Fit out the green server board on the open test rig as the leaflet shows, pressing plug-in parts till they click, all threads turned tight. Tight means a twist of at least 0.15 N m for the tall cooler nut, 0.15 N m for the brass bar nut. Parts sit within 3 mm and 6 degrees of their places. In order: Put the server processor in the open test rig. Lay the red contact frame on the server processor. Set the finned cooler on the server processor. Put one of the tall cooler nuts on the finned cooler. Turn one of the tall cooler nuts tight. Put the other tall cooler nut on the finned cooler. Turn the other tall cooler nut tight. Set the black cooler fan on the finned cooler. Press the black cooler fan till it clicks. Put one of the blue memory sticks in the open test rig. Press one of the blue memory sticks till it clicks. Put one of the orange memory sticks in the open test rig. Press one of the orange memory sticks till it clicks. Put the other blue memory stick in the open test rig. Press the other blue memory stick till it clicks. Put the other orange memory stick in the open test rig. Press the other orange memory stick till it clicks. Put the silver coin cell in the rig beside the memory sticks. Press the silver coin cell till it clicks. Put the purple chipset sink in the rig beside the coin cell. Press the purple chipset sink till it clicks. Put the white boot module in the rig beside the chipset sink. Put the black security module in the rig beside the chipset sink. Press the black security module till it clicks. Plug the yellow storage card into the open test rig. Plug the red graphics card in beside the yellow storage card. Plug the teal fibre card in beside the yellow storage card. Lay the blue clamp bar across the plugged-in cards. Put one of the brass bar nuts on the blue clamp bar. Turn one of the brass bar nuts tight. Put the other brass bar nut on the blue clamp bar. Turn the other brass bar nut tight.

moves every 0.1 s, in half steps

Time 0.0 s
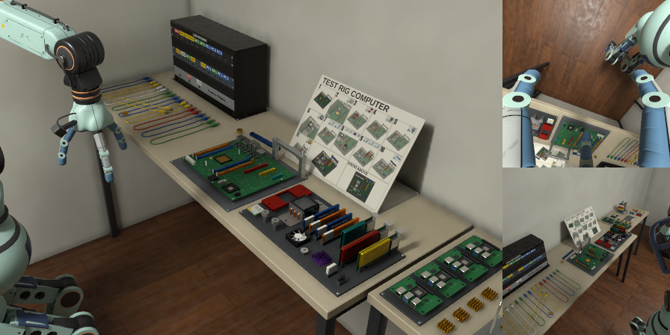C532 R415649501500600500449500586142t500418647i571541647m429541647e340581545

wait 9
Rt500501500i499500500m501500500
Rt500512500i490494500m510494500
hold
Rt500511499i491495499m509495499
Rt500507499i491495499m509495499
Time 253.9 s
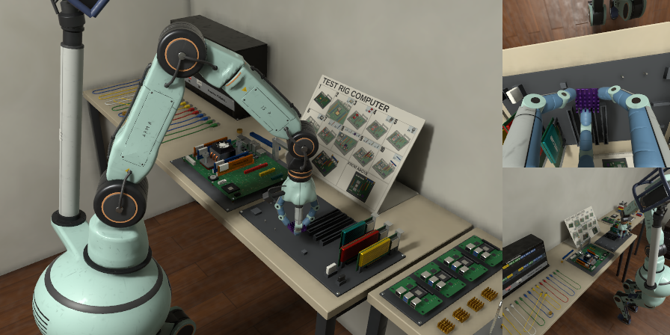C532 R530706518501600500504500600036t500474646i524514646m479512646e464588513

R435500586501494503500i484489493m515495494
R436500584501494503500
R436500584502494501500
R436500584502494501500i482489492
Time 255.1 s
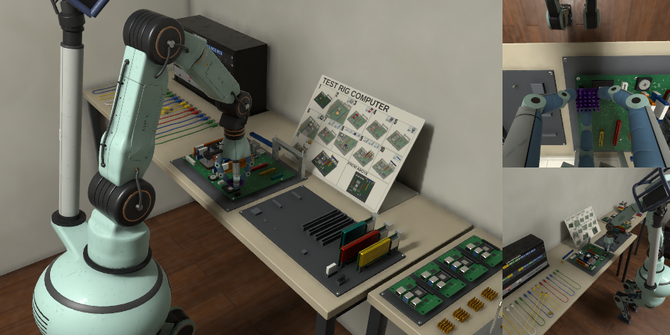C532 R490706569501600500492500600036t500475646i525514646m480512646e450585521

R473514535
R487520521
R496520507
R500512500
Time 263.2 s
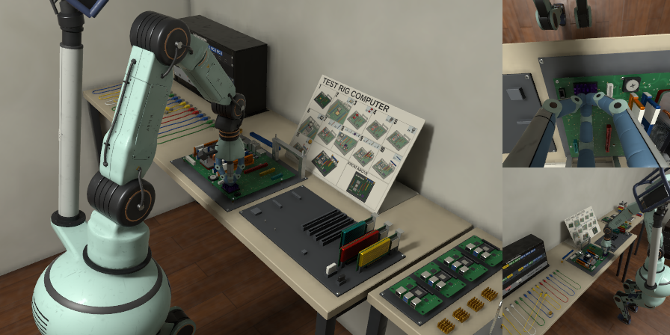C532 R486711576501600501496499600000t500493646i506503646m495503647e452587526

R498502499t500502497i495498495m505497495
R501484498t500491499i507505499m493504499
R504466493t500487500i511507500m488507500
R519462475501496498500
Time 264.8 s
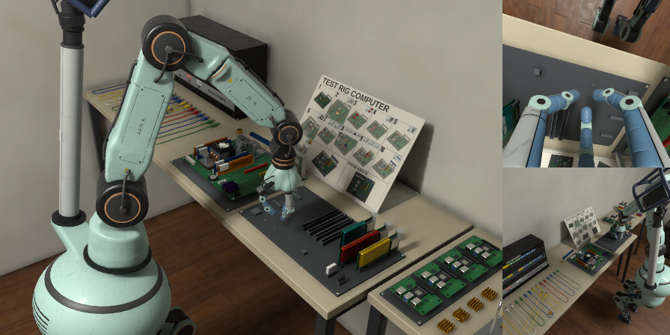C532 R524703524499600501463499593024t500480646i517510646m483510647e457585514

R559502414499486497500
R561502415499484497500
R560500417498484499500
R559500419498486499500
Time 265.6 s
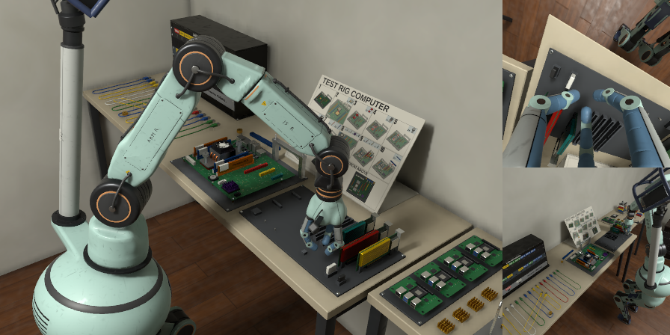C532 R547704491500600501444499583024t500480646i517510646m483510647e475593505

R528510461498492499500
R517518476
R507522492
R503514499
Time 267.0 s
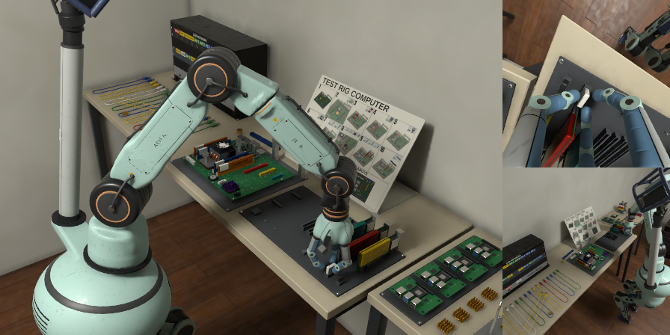C532 R551713487501600500441500581024t500480646i517510646m483510647e483598502

hold
hold
Rt500505500i496498500m504497500
hold
Rt500505500i496498500m504497500
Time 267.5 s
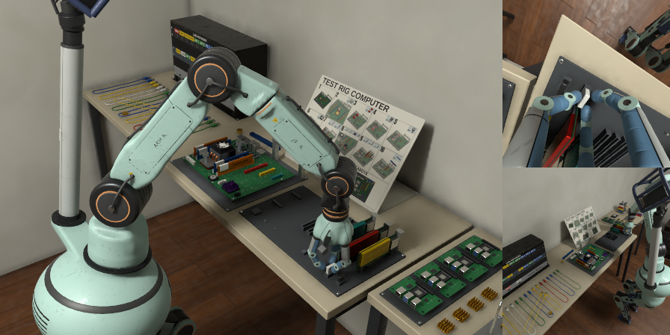C532 R551714487501600500441500581017t500484647i514508646m486508647e483598502

Rt500505500i496498500m505498500
Rt500505500i496498500m505498500
Rt500499500i496497500m501500500
Rt500507496i491494495m509494494
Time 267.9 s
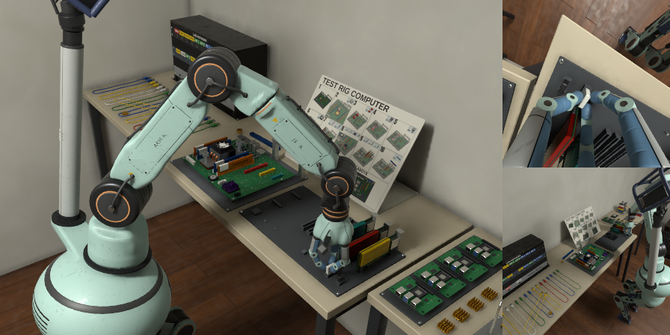C532 R551714487501600500441500581012t500486647i512508647m488508648e483598502

Rt500515491i482489488m518488487
Rt500522487i477486481m525485481
Ri481487485m519487485
Ri483487486m517487486
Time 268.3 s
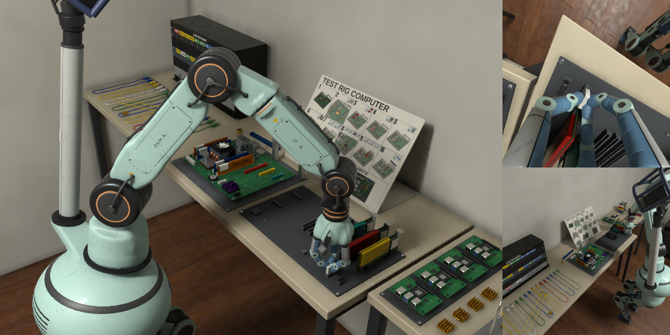C532 R551714486501600500441500581003t500487646i506505644m494505644e483598502

Rt500521488i484487487m517487487
R499492502
R499478502
R494464506
R486452516
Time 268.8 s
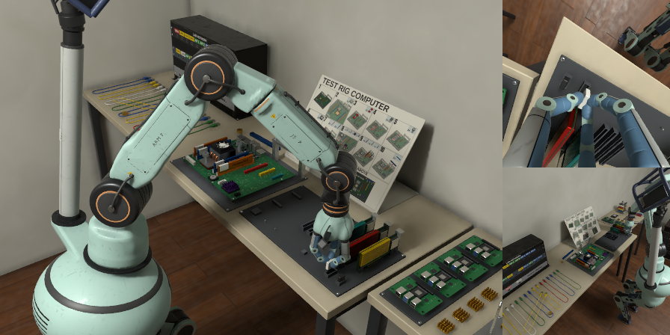C532 R550709487501600500441500581003t500487646i506506644m494506644e481597503

R472458539t500522487i485486487m516486487
R455476565
R443492580t500520488i482487485m519487484
R439498585
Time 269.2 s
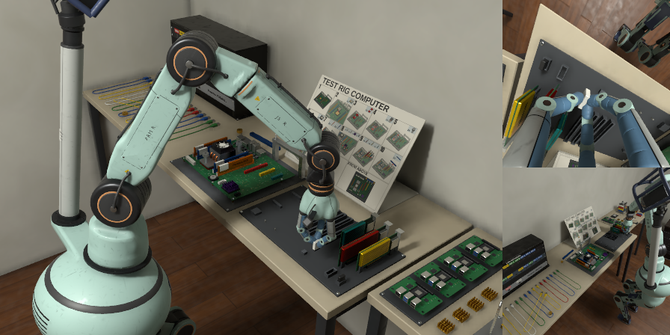C532 R541704499501600500441501581003t500487646i506506644m494506644e470591508

R439500587
R439500587
R439500587
R437500586
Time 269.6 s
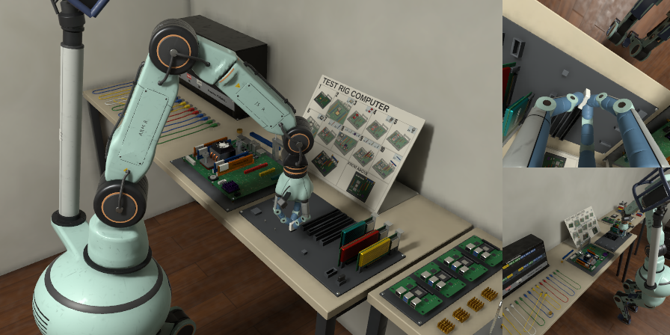C532 R528704518501600500441501581003t500487646i506506644m495506644e460586513

R439500587
R439500587500500500500
R439500587
R438500589
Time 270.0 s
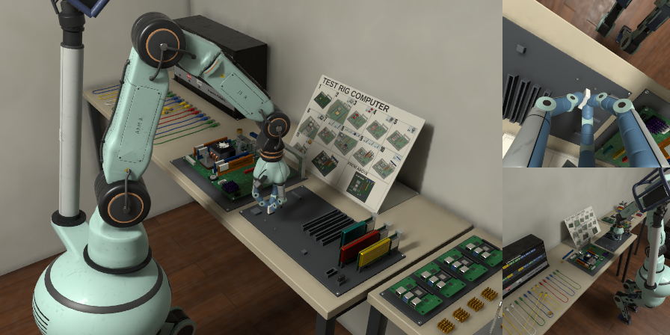C532 R514704537501600499441502581003t500487646i506506644m495506644e452584515

R439500587
R439500587
R439500585
R439500585
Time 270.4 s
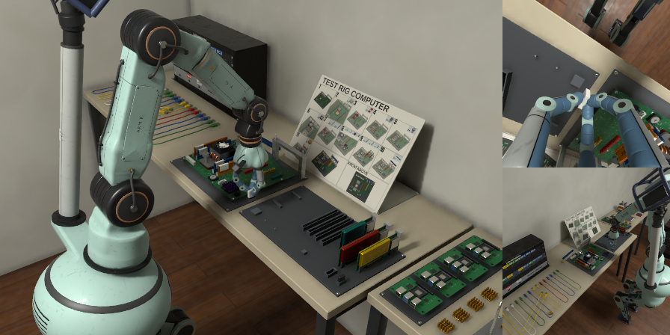C532 R501704555502600499441502581003t500487646i506506644m495506644e448583516

R438500589501502503500
R439500585
R443500582500500500500
R449500576
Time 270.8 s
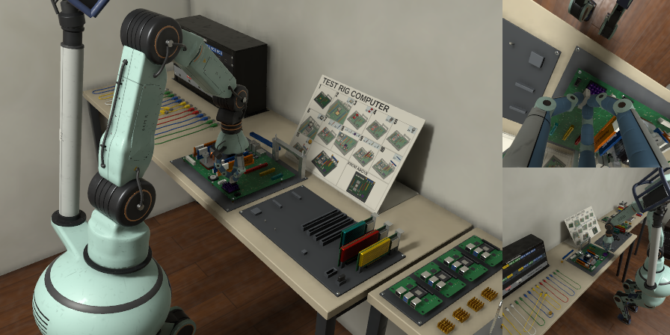C532 R487703574502600498442502581003t500487646i506506644m495506644e448584521

R458504562
R466510550
R478516535
R488520517
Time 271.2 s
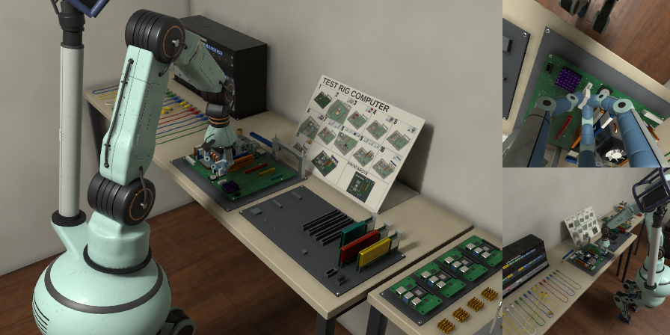C532 R480705584502600498442502581003t500487646i506506644m495506644e450586527

R497518503
R500510500
hold
R500500500
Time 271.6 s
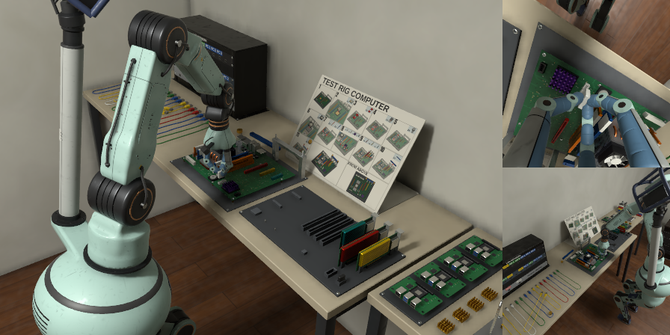C532 R479708585501600499442502581003t500487646i506506644m495506644e450587528

hold
hold
Rm518486485
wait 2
R500502500
R503506499501500503500
R503510499
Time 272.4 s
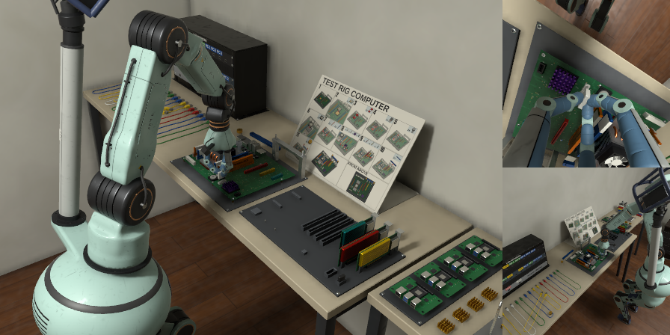C532 R479709585500600499442501581003t500487646i506506644m495506644e451587528

R502512501
R500510500
R500510500
R500508500
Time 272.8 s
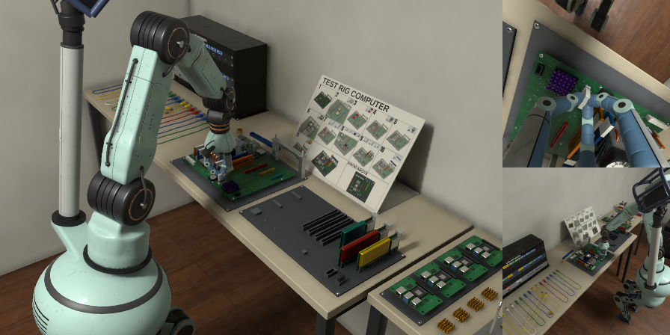C532 R479710585500600499442501581003t500488646i506506644m495506643e451587530

R500500500
hold
hold
hold
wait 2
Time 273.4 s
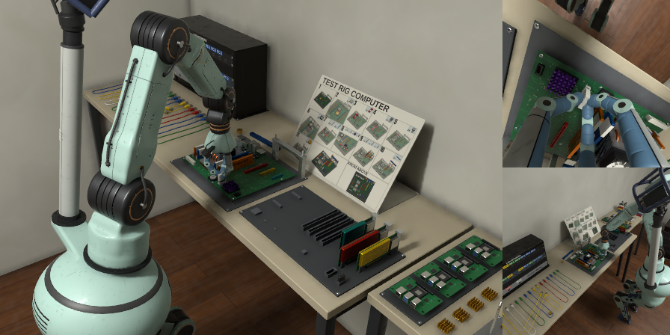C532 R479710585500600499442501581003t500487646i506506644m495506644e451587529

R499504502
R501508503
R502510501
R500510500
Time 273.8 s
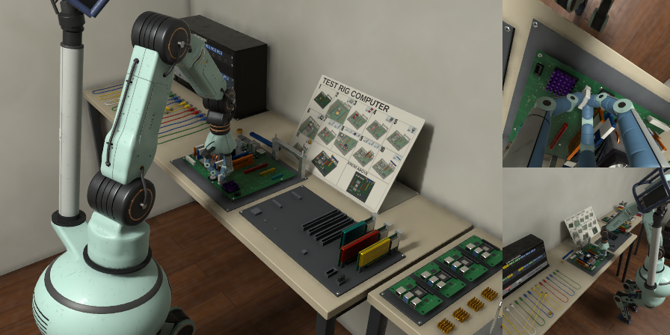C532 R479711585500600499442501581003t500488646i506506643m495506643e452588530

R500514500
R500516500
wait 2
R499508502t500510495i490493494m510493494
R499504502t500500501i499500500m501500500
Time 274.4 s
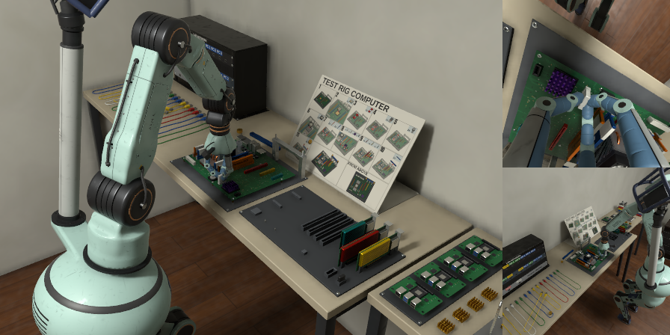C532 R479712585500600499442501581003t500488645i506506643m495506643e452588530

R502504501t500498500i502501500m498501500
R502502501t500497500i503502500m497502500
R500484500t500495499i506502500m493503500
R501460496500502500500t500494500i508503502m490503502
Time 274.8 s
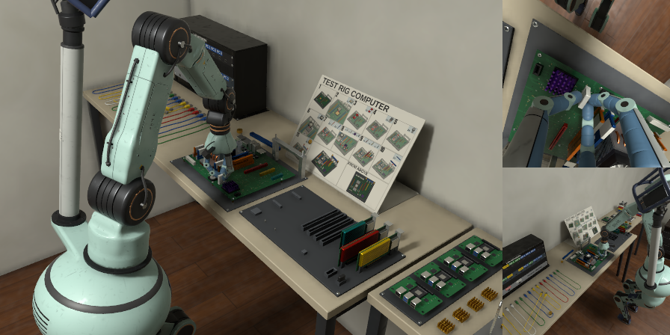C532 R479711585500600499442501581009t500484646i508507644m493507644e451588530

R509444486500506500500t500496500i508503502
R520440471500516500500t500498501m494501502
R536458449500538500500i503501501
R552480429500558500500
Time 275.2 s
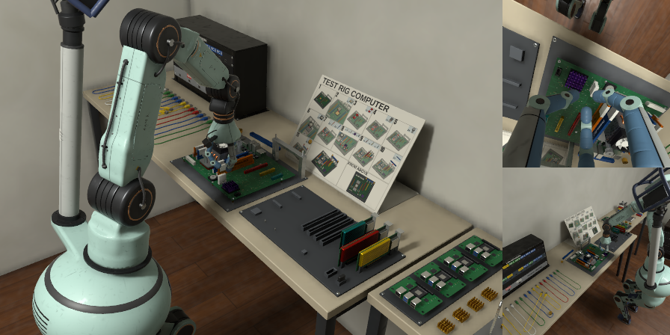C532 R482700581500600500450500587024t500479646i516510646m483510646e447584520

R557494420500568500500i501500501
R557498418498570499500
R557500418498570499500
R559500421498570499500
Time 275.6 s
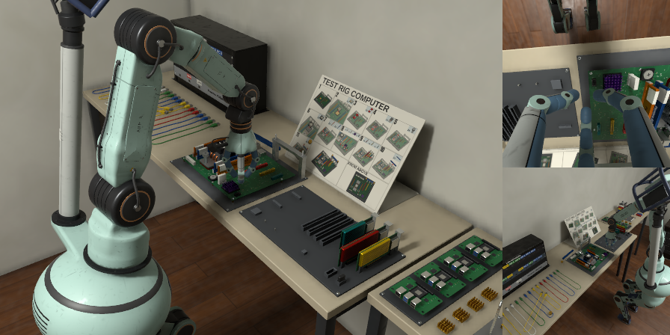C532 R496698561500600500505500600025t500479647i518511647m483510646e446582515

R559502421498570499500
R559502419499570497500
R558500416499570497500
R557500418498570499500
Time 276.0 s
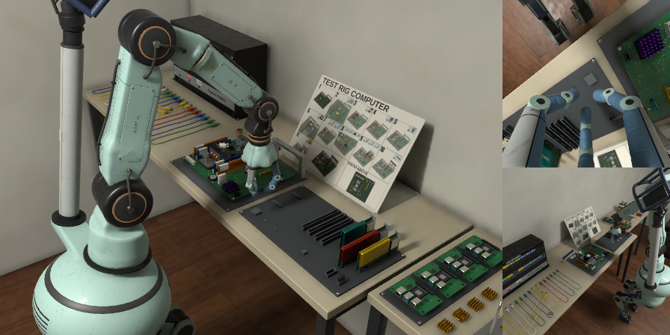C532 R509698544500600500554500584025t500479647i518511647m483510646e447582514

R560500417498570499500
R559500419498570499500
R558500416498572499500
R559502419498570499500
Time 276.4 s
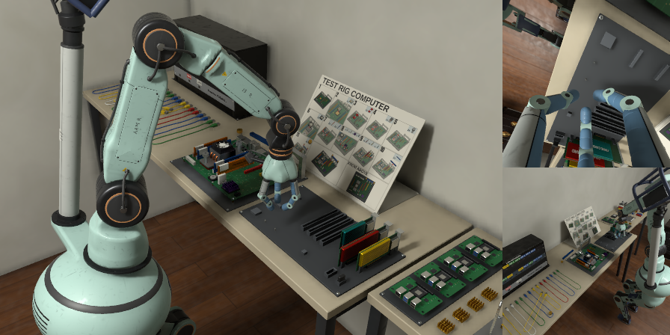C532 R522698526499600500589501545025t500479647i518511647m483510646e454584513

R559502419499570497500
R559500419499570497500
R557500418498570499500
R558500416498570499500
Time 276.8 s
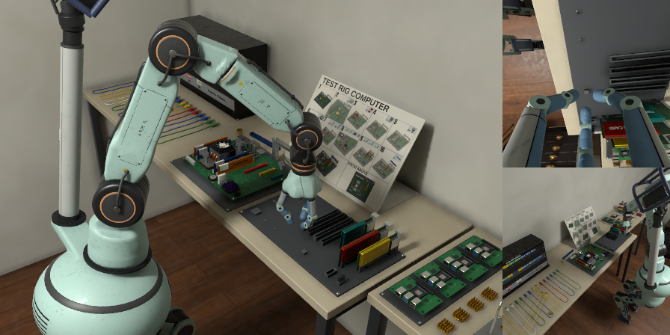C532 R535698509500600500600501494025t500479647i518511647m483510646e463587510

R557500418498570499500
R559500421499570497500
R559502421499570497500
R557504420500568500500
